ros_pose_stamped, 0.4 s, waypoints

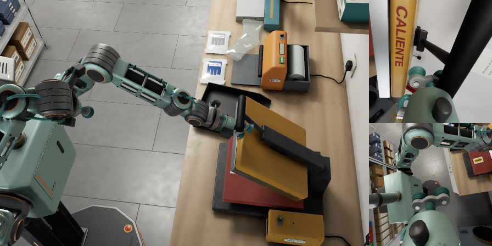R 324 -17 731, -11 49 -87, 99 3 -11, 40. L 772 171 430, 91 -2 -42, 42 0 91, 40. Camera 735 -581 1518, -14 57 -81, 99 15 -6
right_pose: {position: {x: 0.3241, y: -0.0168, z: 0.7306}, orientation: {x: -0.684, y: -0.682, z: -0.137, w: 0.220}}
right_gripper: {position: 0.0400}
left_pose: {position: {x: 0.7724, y: 0.1712, z: 0.4298}, orientation: {x: 0.598, y: 0.593, z: 0.376, w: 0.386}}
left_gripper: {position: 0.0400}

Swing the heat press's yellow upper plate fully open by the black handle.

right_pose: {position: {x: 0.3250, y: -0.0172, z: 0.7304}, orientation: {x: -0.684, y: -0.682, z: -0.136, w: 0.220}}
left_pose: {position: {x: 0.8544, y: 0.1708, z: 0.5045}, orientation: {x: 0.568, y: 0.563, z: 0.419, w: 0.430}}
